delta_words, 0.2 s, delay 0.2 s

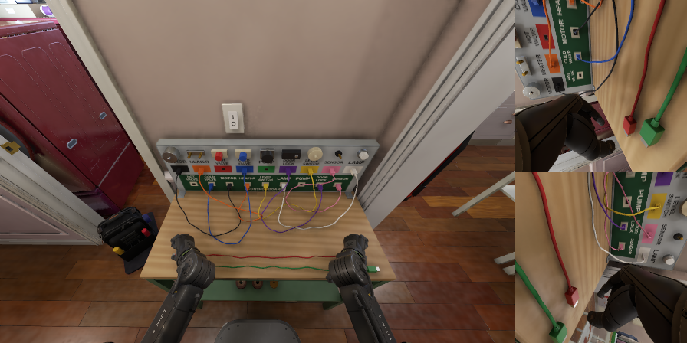R 354 606 223, 77 64 -1, 1 0 100, 15, tips 12 20 104, 13 59 106, 6 36 62, -8 34 55, -18 33 50. L -279 607 224, -77 64 0, 0 0 -100, 16, tips 12 -19 104, 13 -59 105, 5 -36 63, -8 -34 55, -18 -32 50. Base. Head 0 45. Camera 1462, 0 71 71, 100 0 0

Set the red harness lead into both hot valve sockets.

R left 3 down 24 ccw 1 open 1t500499501i500500500m500500500r500500500l500500500 L left 1 down 23 away 1 open 1t500500500i500499500m500500499r500500500l500500500 B500500500 E501501
